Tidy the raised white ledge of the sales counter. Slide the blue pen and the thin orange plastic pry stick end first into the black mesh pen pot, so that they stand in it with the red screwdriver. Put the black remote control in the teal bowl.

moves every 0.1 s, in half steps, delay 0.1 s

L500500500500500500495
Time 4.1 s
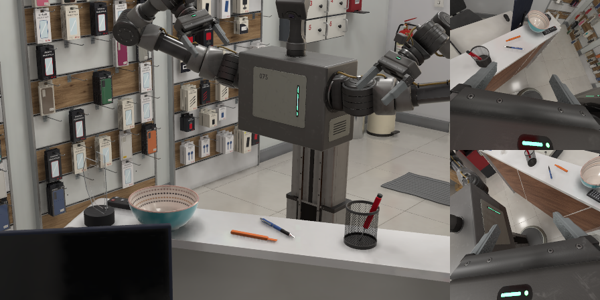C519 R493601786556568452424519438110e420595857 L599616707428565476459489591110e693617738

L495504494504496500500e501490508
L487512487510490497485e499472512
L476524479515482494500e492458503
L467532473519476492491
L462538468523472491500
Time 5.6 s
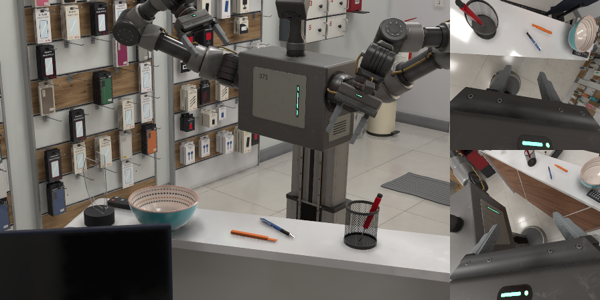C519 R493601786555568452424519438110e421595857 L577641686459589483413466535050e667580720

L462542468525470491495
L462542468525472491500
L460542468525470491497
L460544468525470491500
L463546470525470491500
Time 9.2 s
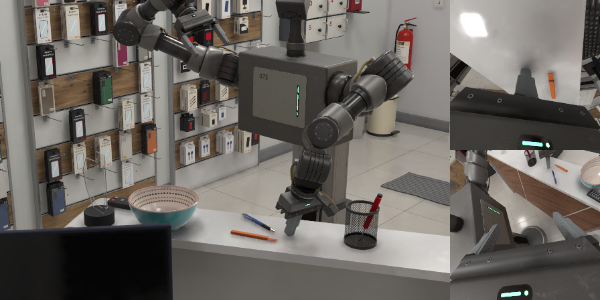C519 R493601786556568452424519438110e420595857 L545694661479593529419500441000e603597680

L474424519500502500539
L457448531
L444486538
L453518529
L473528513
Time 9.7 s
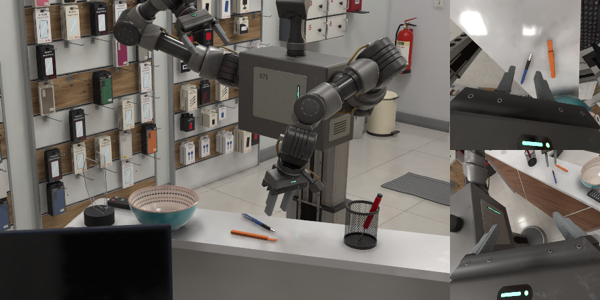C519 R493601786556568452424519438110e421595857 L535683668479593529418500442040e600590683

L492522503
hold
hold
hold
hold
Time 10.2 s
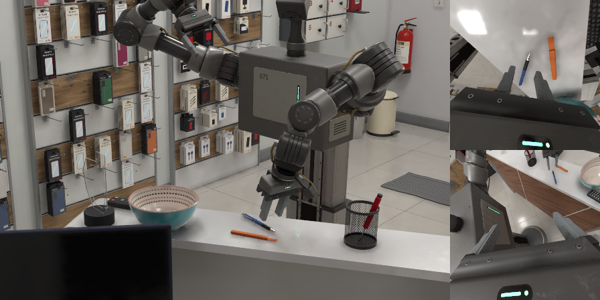C519 R493601785556568452424519438110e420595857 L533687669479593529419500442040e598592682

hold
L498500498
L498500498
hold
hold
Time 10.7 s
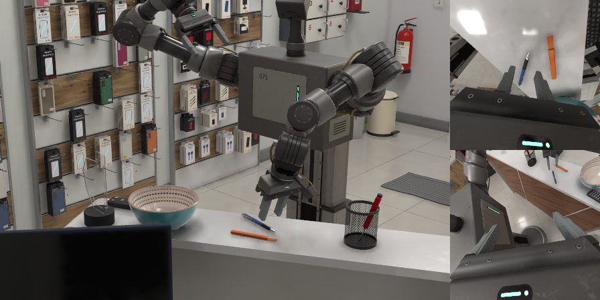C519 R493601785556568452424519438110e420595857 L533687669479593529418500442040e597592682

hold
hold
L502520500500500500497
L502538502500498500500
L502542502
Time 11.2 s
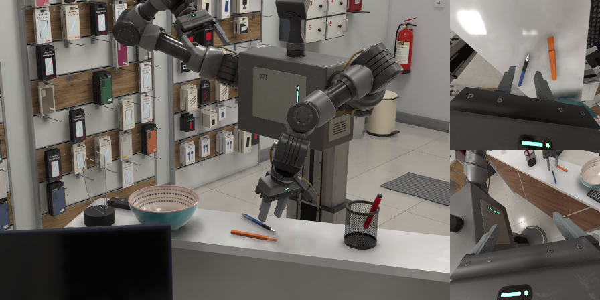C519 R493601786556568452424519438110e420595857 L533689669480593529418500442040e597593682

L500534500500498500494
L500524500
L500518500
hold
L500508500
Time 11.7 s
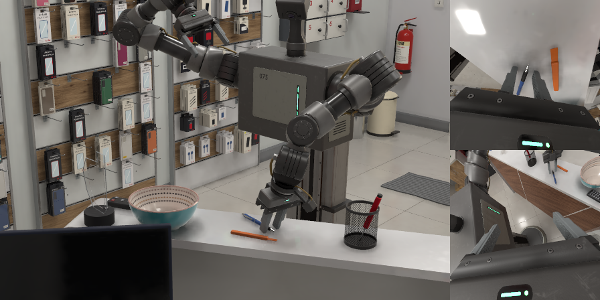C519 R493601786556568452424519438110e420595857 L533696669479593529419500441032e596597680

L500508500500500500468
hold
hold
hold
hold
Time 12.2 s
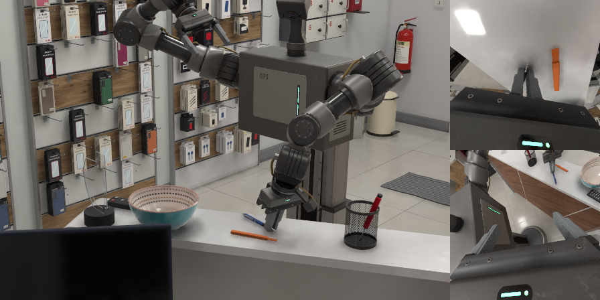C519 R493601786555568452424518438110e420595857 L533696669479593529419500441008e596597680

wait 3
L501486494496504500500
L509460487490506503500
L521434476482512504500
L537420468474516505500
L544418465469520507500e555444528
